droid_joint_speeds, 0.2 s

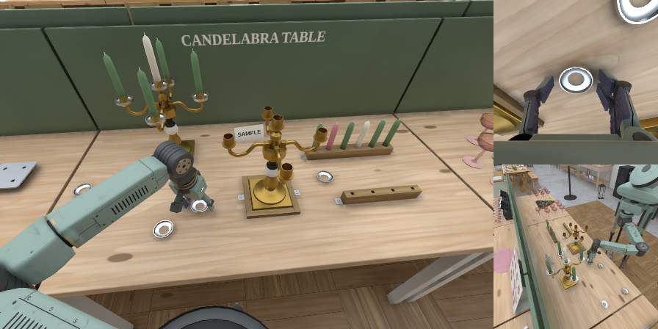R joints -58 84 93 118 101 80 158, 689 -40 752, 15 -12 -98, 63 78 0, 76. Torso joints 620. Base. Camera 232 -30 1353, 67 -26 -70, -36 -93 0

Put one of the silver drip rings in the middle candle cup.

[0.00, 0.00, 0.00, 0.00, 0.00, 0.00, 0.00, 0.57, 0.000, 0.000, 0.000, 0.00]
